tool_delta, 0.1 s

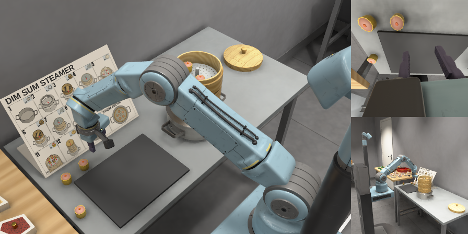R -262 975 841, 1 100 0, 48 0 88, 48. Base. Camera 1085, 0 70 71, 100 -1 0

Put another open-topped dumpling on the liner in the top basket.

R514474533500501494500
